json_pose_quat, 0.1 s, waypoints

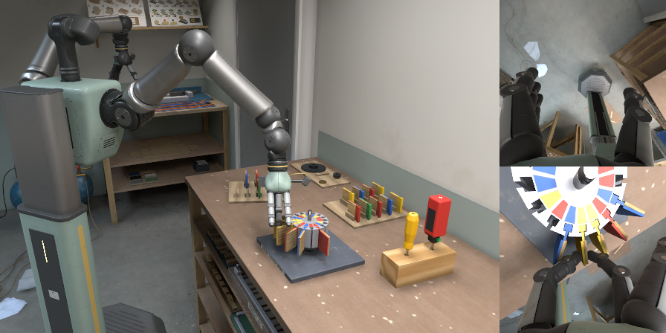R 24 -769 109, -26 -12 -96, -89 -37 28, 5, tips 0 -10 145, 23 104 128, 0 13 147, -23 104 128. L 605 239 375, 0 0 -100, 0 -100 0, 126, tips 0 76 145, 23 -74 147, 0 -74 147, -23 -74 147. Base. Camera -987 -1121 678, 86 38 -35, 40 -92 -1
{"right": {"position": [0.024, -0.769, 0.109], "rotation": [0.123, 0.824, -0.549, -0.074], "gripper": 0.005, "thumb": [0.000, -0.010, 0.145], "index": [0.023, 0.104, 0.128], "middle": [0.000, 0.013, 0.147], "ring": [-0.023, 0.104, 0.128]}, "left": {"position": [0.605, 0.239, 0.375], "rotation": [0.001, -1.000, 0.000, 0.001], "gripper": 0.126, "thumb": [0.000, 0.076, 0.145], "index": [0.023, -0.074, 0.147], "middle": [0.000, -0.074, 0.147], "ring": [-0.023, -0.074, 0.147]}, "base": [0.000, 0.000, 0.000]}

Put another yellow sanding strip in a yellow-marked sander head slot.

{"right": {"rotation": [0.124, 0.824, -0.548, -0.076], "thumb": [0.000, -0.008, 0.143], "index": [0.023, 0.103, 0.128], "middle": [0.000, 0.014, 0.147], "ring": [-0.023, 0.103, 0.128]}, "left": {"position": [0.606, 0.239, 0.375], "rotation": [0.000, -1.000, 0.000, 0.000]}, "base": [0.000, 0.000, 0.001]}
